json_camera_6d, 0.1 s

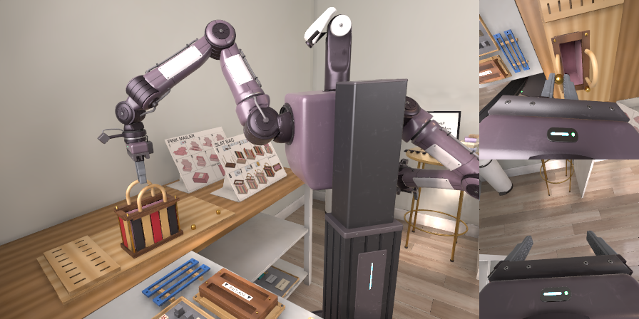R 740 157 1290, 52 54 66, 71 15 -69, 110. L -306 60 884, 6 96 27, -50 -21 84, 17. Base. Camera 542, -6 -96 -27
{"right": {"position": [0.740, 0.157, 1.290], "rotation": [0.471, -0.828, 0.303, 0.712, 0.154, -0.685], "gripper": 0.110}, "left": {"position": [-0.306, 0.060, 0.884], "rotation": [-0.866, 0.189, -0.463, -0.496, -0.208, 0.843], "gripper": 0.017}, "base": [0.000, 0.000, 0.000]}

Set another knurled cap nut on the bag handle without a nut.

{"right": {"position": [0.740, 0.157, 1.291], "rotation": [0.471, -0.828, 0.303, 0.712, 0.154, -0.685], "gripper": 0.110}, "left": {"position": [-0.334, 0.086, 0.861], "rotation": [-0.750, 0.222, -0.623, -0.659, -0.172, 0.732], "gripper": 0.000}, "base": [0.000, 0.000, 0.000]}
